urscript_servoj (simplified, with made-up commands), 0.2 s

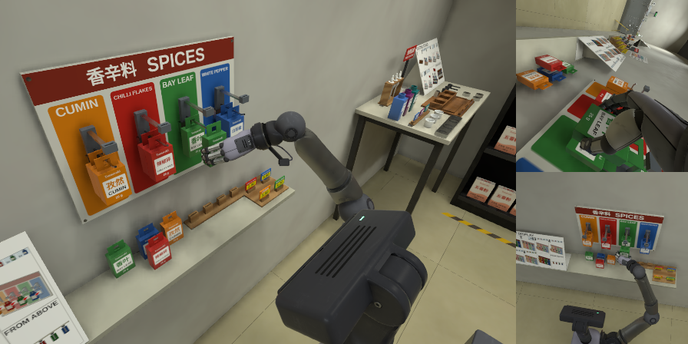R joints 127 50 106 80 -69 -70 -69, 534 -150 1106, 86 0 -51, 0 100 1, 54, tips 12 6 104, 18 73 105, 4 73 106, -11 73 102. Torso joints 492. Base. Camera 32 271 1522, 53 -61 -58, -73 -68 4
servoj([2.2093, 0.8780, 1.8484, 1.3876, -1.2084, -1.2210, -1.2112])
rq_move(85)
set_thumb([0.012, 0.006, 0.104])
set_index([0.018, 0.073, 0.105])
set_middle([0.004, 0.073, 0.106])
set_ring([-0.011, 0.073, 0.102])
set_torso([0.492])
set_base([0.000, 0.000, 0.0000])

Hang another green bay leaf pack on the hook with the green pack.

servoj([2.1975, 0.8590, 1.8447, 1.3557, -1.2047, -1.2184, -1.2430])
rq_move(132)
set_thumb([0.011, 0.015, 0.104])
set_index([0.018, 0.069, 0.106])
set_middle([0.004, 0.069, 0.105])
set_ring([-0.010, 0.071, 0.102])
